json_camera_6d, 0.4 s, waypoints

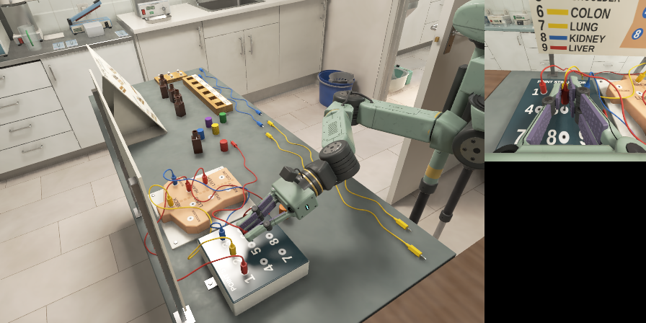R 16 143 655, -80 59 -12, -49 -52 70, 13. Base. Camera 611, -7 -79 -60
{"arm": {"position": [0.016, 0.143, 0.655], "rotation": [-0.352, -0.616, -0.705, -0.488, -0.522, 0.700], "gripper": 0.013}, "base": [0.000, 0.000, 0.000]}

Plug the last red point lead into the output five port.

{"arm": {"position": [0.016, 0.146, 0.656], "rotation": [-0.354, -0.616, -0.704, -0.487, -0.521, 0.700], "gripper": 0.011}, "base": [0.000, 0.000, 0.000]}
